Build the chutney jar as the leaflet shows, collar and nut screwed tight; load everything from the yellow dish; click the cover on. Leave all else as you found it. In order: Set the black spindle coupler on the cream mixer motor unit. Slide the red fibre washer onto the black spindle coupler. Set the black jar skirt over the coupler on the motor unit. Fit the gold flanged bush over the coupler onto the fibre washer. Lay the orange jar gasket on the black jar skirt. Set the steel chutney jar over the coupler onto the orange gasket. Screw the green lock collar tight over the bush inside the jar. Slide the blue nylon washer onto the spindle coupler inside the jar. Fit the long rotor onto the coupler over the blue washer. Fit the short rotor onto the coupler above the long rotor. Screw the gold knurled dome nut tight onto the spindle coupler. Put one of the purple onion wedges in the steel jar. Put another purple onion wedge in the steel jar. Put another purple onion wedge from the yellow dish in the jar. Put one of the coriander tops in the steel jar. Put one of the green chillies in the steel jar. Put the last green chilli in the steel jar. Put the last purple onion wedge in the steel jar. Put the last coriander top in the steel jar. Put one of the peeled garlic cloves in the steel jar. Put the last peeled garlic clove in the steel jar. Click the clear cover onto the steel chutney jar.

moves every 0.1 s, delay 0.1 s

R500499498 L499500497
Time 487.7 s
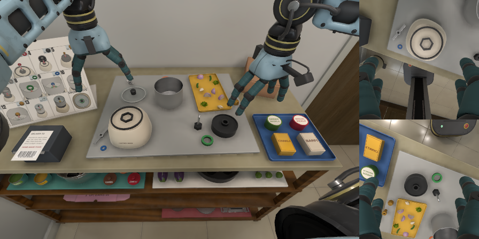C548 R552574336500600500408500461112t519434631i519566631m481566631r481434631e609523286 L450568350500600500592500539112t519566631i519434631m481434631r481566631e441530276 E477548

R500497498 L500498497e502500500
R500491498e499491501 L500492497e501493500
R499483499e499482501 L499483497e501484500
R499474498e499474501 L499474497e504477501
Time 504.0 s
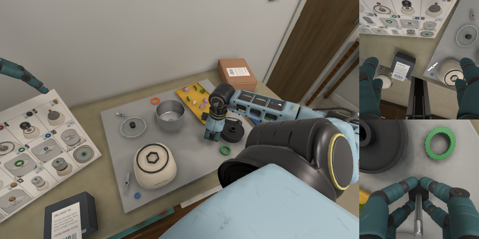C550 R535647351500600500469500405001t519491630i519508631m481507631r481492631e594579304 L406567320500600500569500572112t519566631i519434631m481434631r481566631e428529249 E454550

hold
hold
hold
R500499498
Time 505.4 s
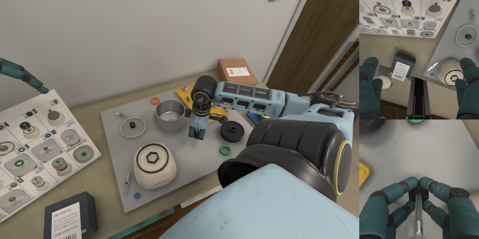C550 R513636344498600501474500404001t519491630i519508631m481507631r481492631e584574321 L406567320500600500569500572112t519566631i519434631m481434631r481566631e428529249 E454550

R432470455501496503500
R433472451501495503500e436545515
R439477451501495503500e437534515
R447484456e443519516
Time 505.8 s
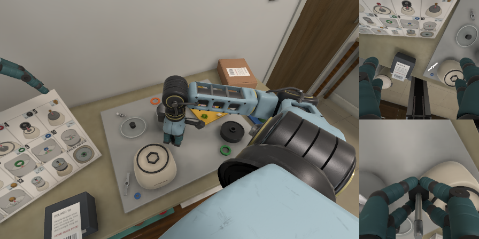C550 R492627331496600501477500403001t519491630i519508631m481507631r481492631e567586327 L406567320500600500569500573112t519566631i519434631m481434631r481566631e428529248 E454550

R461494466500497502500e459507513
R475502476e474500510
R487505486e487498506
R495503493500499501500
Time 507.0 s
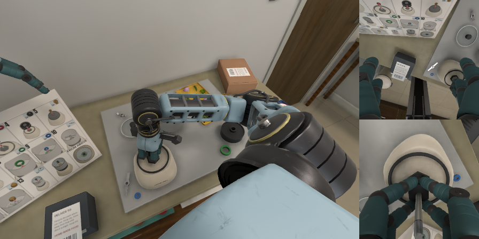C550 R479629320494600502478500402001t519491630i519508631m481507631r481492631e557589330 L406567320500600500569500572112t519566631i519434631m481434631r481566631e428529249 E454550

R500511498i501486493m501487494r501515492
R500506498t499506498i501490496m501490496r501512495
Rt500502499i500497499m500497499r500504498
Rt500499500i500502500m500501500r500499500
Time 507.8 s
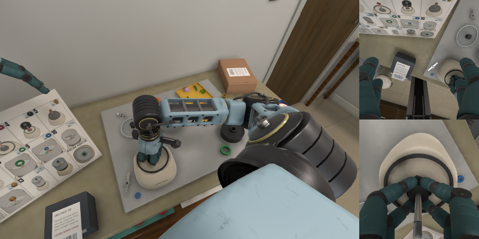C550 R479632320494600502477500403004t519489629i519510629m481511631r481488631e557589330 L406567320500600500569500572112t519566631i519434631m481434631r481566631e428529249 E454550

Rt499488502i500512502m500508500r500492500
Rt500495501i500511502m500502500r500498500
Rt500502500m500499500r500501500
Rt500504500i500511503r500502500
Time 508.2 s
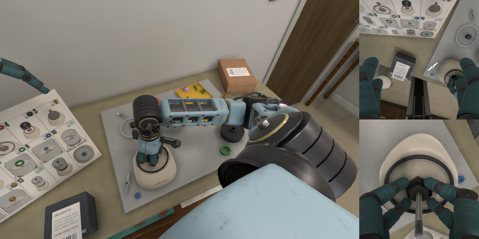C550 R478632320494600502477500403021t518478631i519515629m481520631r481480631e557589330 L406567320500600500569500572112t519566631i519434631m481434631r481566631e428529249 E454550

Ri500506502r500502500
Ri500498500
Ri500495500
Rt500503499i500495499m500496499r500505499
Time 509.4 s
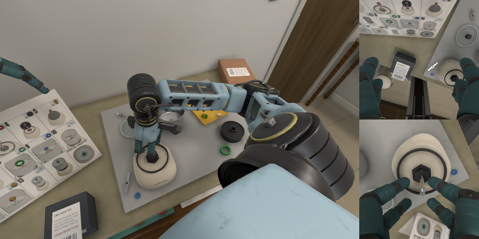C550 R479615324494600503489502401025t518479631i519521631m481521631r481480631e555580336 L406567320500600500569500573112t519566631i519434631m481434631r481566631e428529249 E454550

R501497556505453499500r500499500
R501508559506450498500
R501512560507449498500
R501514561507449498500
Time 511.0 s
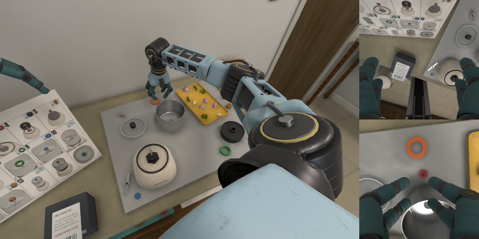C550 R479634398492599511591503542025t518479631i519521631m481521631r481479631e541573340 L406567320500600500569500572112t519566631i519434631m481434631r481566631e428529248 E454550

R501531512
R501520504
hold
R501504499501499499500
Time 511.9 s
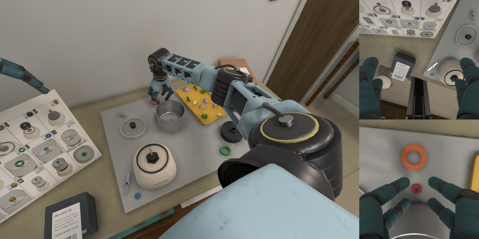C550 R479642402492599513586500552025t518479631i519521631m481521631r481479631e536575339 L406567320500600500569500573112t519566631i519434631m481434631r481566631e428529248 E454550

R499516497
R498525497
R497529497
R498526497
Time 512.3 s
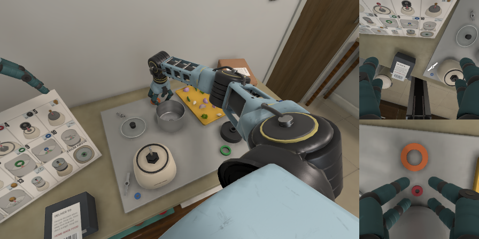C550 R478647402492599513586500552025t518479631i519521631m481521631r481479631e533578338 L406567320500600500569500572112t519566631i519434631m481434631r481566631e428529248 E454550

R499520497
R500512497
hold
hold
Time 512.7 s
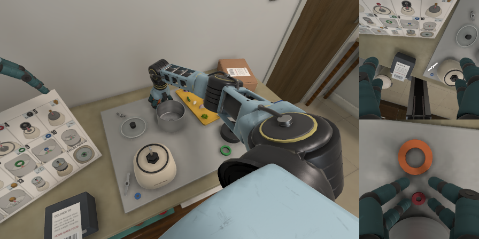C550 R478654401492599513586500552025t518479631i519521631m481521631r481479631e531579337 L406567320500600500569500572112t519566631i519434631m481434631r481566631e428529248 E454550

hold
Rt500504500i500495500m500495500r500505500
hold
Rt500504500i500495500m500495500
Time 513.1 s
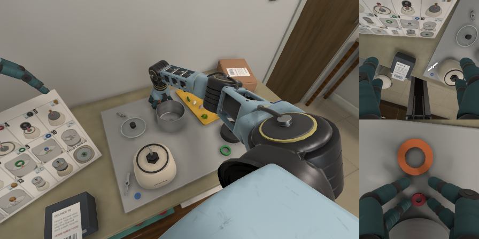C550 R478654401492599513586500551020t518482631i519518631m481518631r481480631e531579337 L406567320500600500569500572112t519566631i519434631m481434631r481566631e428529248 E454550

Rt500504500i500495500m500495500r500506500
Rt500504500i500495500m500495500
Rt500504500i500495500m500495500r500506500
Rt500504500i500495500m500495500r500507499
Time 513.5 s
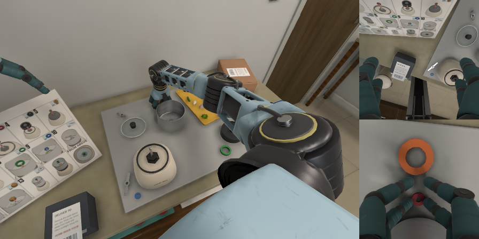C550 R478654401492599513586500551009t518487631i519512631m481513631r481482632e531579337 L406567320500600500569500573112t519566631i519434631m481434631r481566631e428529248 E454550

Rt500504500i500495500m500495500r500507499
Rt500504500i500495500m500495500r500503499
Rt500504500i500495500m500494500
Rt500505500i500496500m500494499
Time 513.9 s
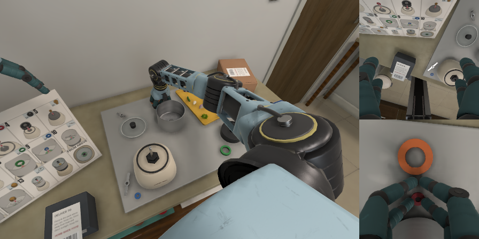C550 R478654401492599513586500551000t518492631i519507631m481510632r481484632e531579338 L406567320500600500569500572112t519566631i519434631m481434631r481566631e428529248 E454550

Rt500501500i500499500m500497499r500504499
Rt500504498i500493497m500492496r500509497
Rt500503498i500493497m500493497
R500500498r500507498
R500497498
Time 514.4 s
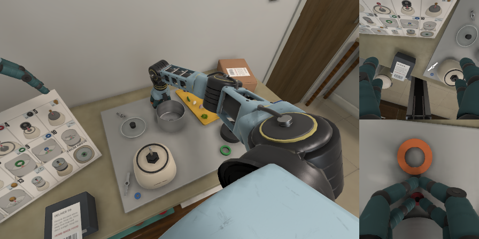C550 R478654402492599513586500551000t518493631i519505631m481508631r481486631e531579338 L406567320500600500569500573112t519566631i519434631m481434631r481566631e428529248 E454550

R500493498
R500486498
R500480498
R501478498i500495498
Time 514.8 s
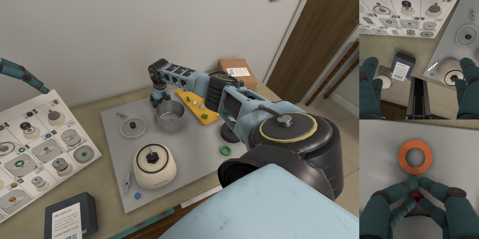C550 R478651401492599514586500551000t518493631i519505631m481508631r481487631e533578338 L406567320500600500569500572112t519566631i519434631m481434631r481566631e428529248 E454550

R501481498
R501487498t500502499
hold
hold
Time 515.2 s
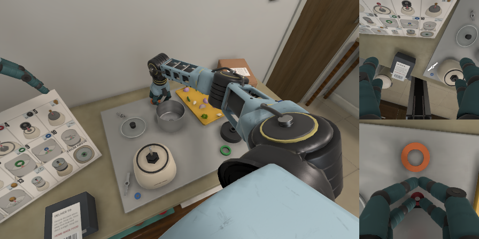C550 R478646401492599514586500551000t518492631i519505631m481508631r481487631e535577339 L406567320500600500569500572112t519566631i519434631m481434631r481566631e428529248 E454550

Ri500496498
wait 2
R500490498
R500479496
R500461491
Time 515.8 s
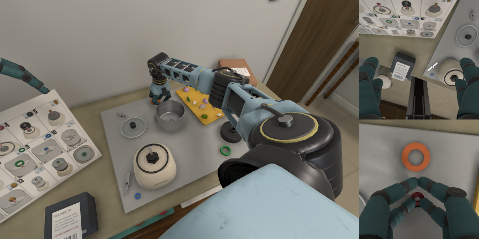C550 R478645401492599514586500552000t518492631i519505631m481508631r481487631e535576339 L406567320500600500569500572112t519566631i519434631m481434631r481566631e428529248 E454550

R500448483i500496498
R500447464
R500453444t500502499
R501462427
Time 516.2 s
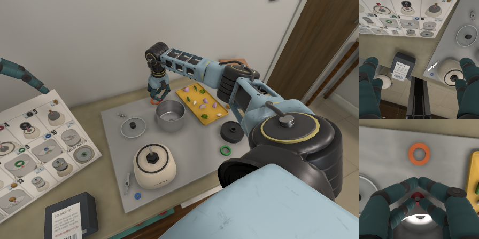C550 R478631395492599514586500551000t518492631i519505631m481508631r481487631e545572340 L406567320500600500569500572112t519566631i519434631m481434631r481566631e428529248 E454550

R501469418499500500500
R501473414
R500474413
R500475413
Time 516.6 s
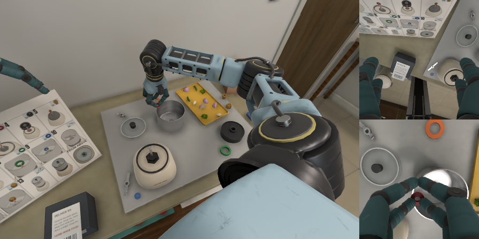C550 R478621371492599515586500551000t518492631i519505631m481508631r481487631e556569339 L406567320500600500569500573112t519566631i519434631m481434631r481566631e428529248 E454550

R500475413
R501476413
R501476416498500499500
R501479424i500497498
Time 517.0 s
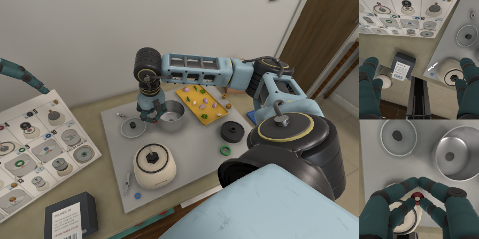C550 R477613345492599515586500551000t518492631i519505631m481508631r481487631e558568339 L406567320500600500569500573112t519566631i519434631m481434631r481566631e428529248 E454550

R500484434
R500493450
R500500465
R500503480t500501499
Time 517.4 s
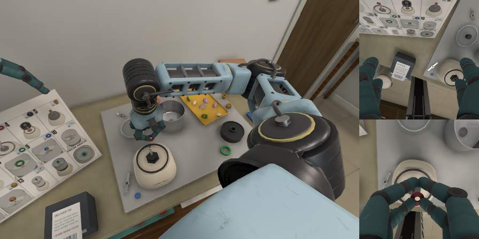C550 R478609326492599514586500551000t518492630i519506630m481508631r481487631e553571340 L406567320500600500569500572112t519566631i519434631m481434631r481566631e428529248 E454550

hold
R500501495
hold
hold
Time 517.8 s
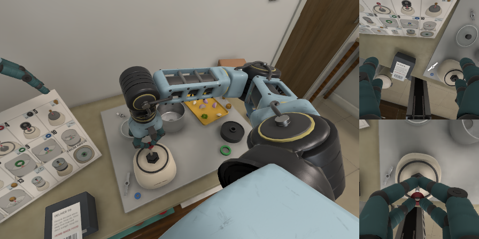C550 R478610322492599513586500551000t518492630i519505630m481508631r481487631e552571340 L406567320500600500569500572112t519566631i519434631m481434631r481566631e428529248 E454550

hold
R499505500t500502500
R498510503i500496499
R498513503
R498514502
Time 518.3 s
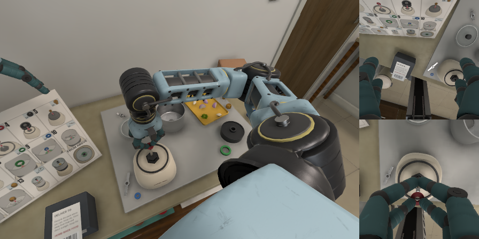C550 R477612323492599513586500551000t518492631i519505631m481508631r481487631e552572339 L406567320500600500569500573112t519566631i519434631m481434631r481566631e428529248 E454550

R499519500
R500525499
R500532498
R500535498
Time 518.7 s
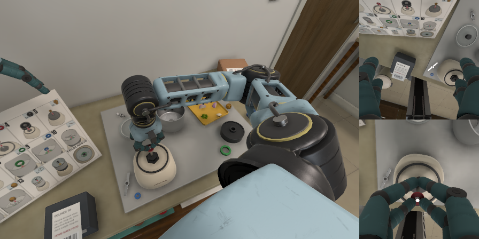C550 R477618324493599513586500551000t518492631i519505631m481508631r481487631e553574338 L406567320500600500569500572112t519566631i519434631m481434631r481566631e428529248 E454550

R500531498
R500524498
R501515498
hold
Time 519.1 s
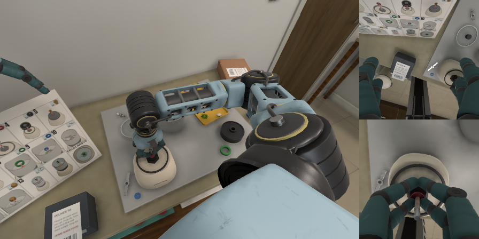C550 R477628323493599513586500551000t518492631i519505631m481508631r481487631e554577337 L406567320500600500569500572112t519566631i519434631m481434631r481566631e428529248 E454550

Rt500499500i500500499m500497499r500504499
Rt500494500i500507500m500504499r500500499
Rt500491500i500512500m500508500r500497500
Rm500509500
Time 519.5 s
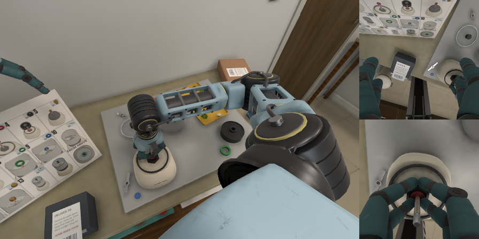C550 R477629323492599513586500551004t518489631i519508631m481509631r481487631e554577337 L406567320500600500569500573112t519566631i519434631m481434631r481566631e428529249 E454550

Rm500508500r500496500
Rm500503500r500496501
Ri500501500
Rr500497501
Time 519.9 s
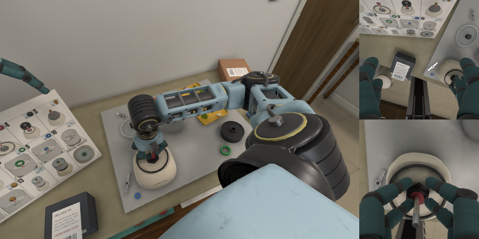C550 R477629323492599513586500551018t518483631i519517631m481517631r481485630e554577337 L406567320500600500569500572112t519566631i519434631m481434631r481566631e428529248 E454550

Rt500501500i500499500
Rr500497501
Rr500497501
hold
R500498499
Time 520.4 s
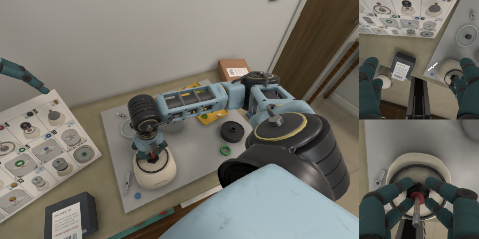C550 R477629323492599513586500551016t518484631i519516631m481517631r481483631e555577337 L406567320500600500569500572112t519566631i519434631m481434631r481566631e428529248 E454550

R500493499r500499501
R500486499r500500501
R500474499r500502499
R501464499500501500500t500493500i500507500m500506500r500496499
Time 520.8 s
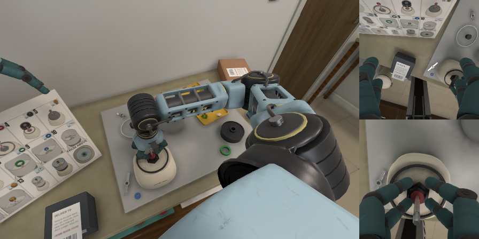C550 R477626323492599513586500551016t518484631i519516631m481517631r481482632e554576338 L406567320500600500569500572112t519566631i519434631m481434631r481566631e428529248 E454550

R505455503500504500500t500481500i500519500m500518500r500483499
R512453507499509500500t500471500i500529500m500529500r500471500
R524467516498517499500t500466500i500536500m500536500r500464500
R534485522498524499500t500473500i500529500m500530500r500471500
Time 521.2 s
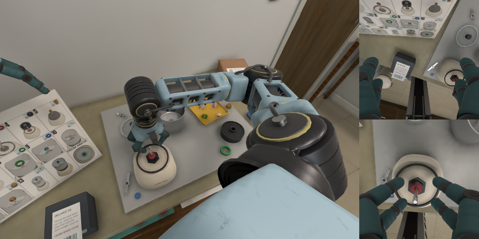C550 R479613325493599513588501547060t518461631i519537632m481537632r481463632e557571339 L406567320500600500569500572112t519566631i519434631m481434631r481566631e428529248 E454550

R540502527498529499500r500482499
R543511528498531499500
R544515528498531499500m500503499
R545516527499531498500
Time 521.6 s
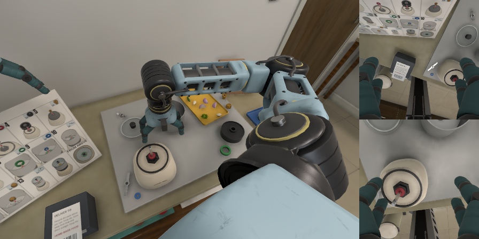C550 R491613334497599511598501518104t518439631i519560632m481560632r481440631e570563336 L406567320500600500569500572112t519566631i519434631m481434631r481566631e428529248 E454550

R545517526499532498500
R546518525500532498500
R547518524500532498500
R548517523500531498500
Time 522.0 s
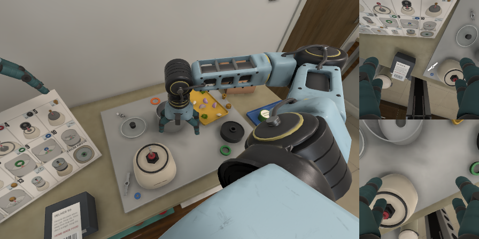C550 R505619342502599510599499484105t518439631i519560632m481561631r481440631e580553330 L406567320500600500569500573112t519566631i519434631m481434631r481566631e428529248 E454550

R549517522501531498500
R549517520501531498500
R550517519502531498500
R551517517502531498500
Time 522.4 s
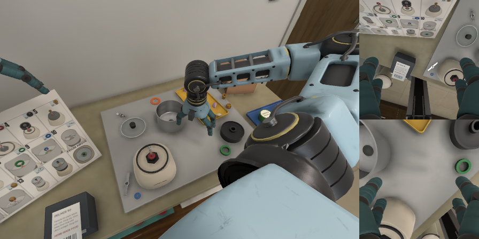C550 R520625349507599509587498452105t518439631i519560632m481561631r481439631e586543325 L406567320500600500569500572112t519566631i519434631m481434631r481566631e428529248 E454550

R551517516502531498500
R552517515503531498500
R552517514503530497500
R552517513503530497500
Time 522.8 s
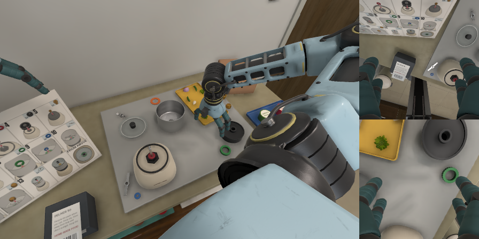C550 R536631355512599507566497425105t518439631i519560632m481561631r481439631e589536321 L406567320500600500569500572112t519566631i519434631m481434631r481566631e428529248 E454550

R550516512503529497500
R546515510504527497500
R539515508504522497500
R531516506503517498500
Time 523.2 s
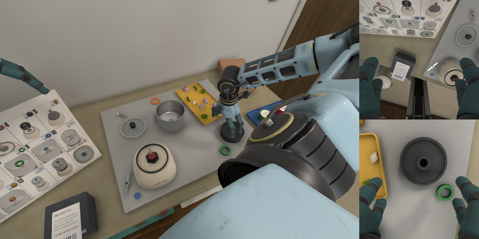C550 R551636359517598506540498408105t518439631i519560632m481561631r481439631e589534319 L406567320500600500569500572112t519566631i519434631m481434631r481566631e427529248 E454550

R521516503502511499500
R512514502501507499500
R506509500
hold
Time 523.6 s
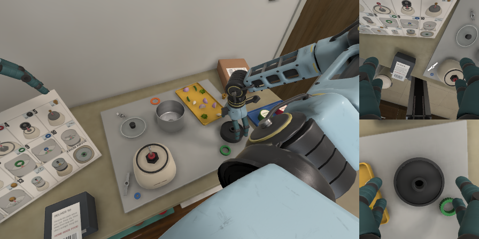C550 R558641361519598505528500404105t518439631i519560632m481561631r481439631e589535320 L406567320500600500569500572112t519566631i519434631m481434631r481566631e427529248 E454550

R501501498
hold
hold
R501507498
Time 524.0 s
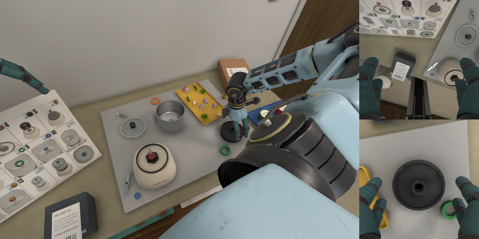C550 R559642361519598505527500404105t518439631i519560632m481561631r481439631e589535320 L406567320500600500569500572112t519566631i519434631m481434631r481566631e427529248 E454550

R501515498
R501522498
R501525498
R500522498
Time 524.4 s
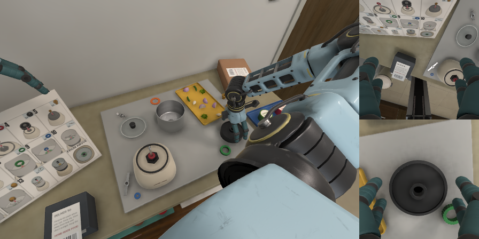C550 R559648360519598505527499404105t518439631i519560632m481561631r481439631e588539322 L406567320500600500569500572112t519566631i519434631m481434631r481566631e427529248 E454550

R500517498
R500510498
R500505499
hold
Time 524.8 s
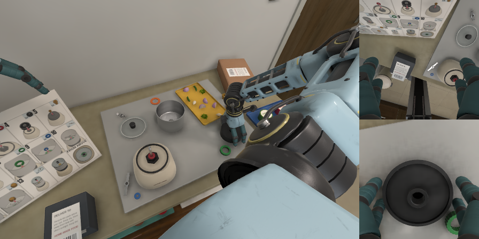C550 R559653360519598505527499404105t518439631i519560632m481561631r481439631e587542323 L406567320500600500569500572112t519566631i519434631m481434631r481566631e427529248 E454550

hold
hold
Rt500511500i500489500m500488500r500511500
hold
Rt500510500i500490500m500490500r500510500
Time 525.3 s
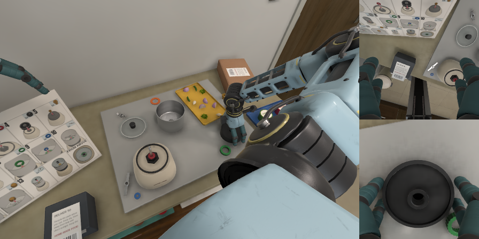C550 R559653360519598505527500404090t518447631i519553632m481554631r481446632e587542324 L406567320500600500569500572112t519566631i519434631m481434631r481566631e427529248 E454550

R500499498t500500501i500499501m500497501r500502501
Rt500505501i500490502m500488502r500510502
Rt500511501i500481502m500479502r500519502
Rr500520502
Rt500511501
R500498499
R500495499
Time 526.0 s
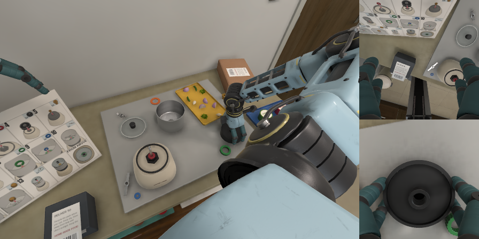C550 R559653360519598505527500404087t518448632i519552632m481552632r481448632e587542324 L406567320500600500569500573112t519566631i519434631m481434631r481566631e427529248 E454550

R500489499
R500482499
R500478498
R500479498
